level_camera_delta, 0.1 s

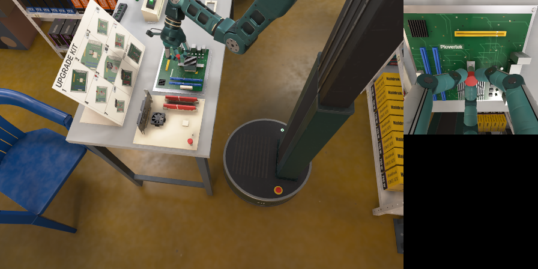R -178 889 772, 0 100 1, 62 -1 78, 14, tips 0 -14 152, 13 8 152, -14 8 152. Base. Camera 968, -8 91 41, 100 9 0

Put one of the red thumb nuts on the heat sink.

R500503500501501501487t500514493i483489490m517491490 B500500500
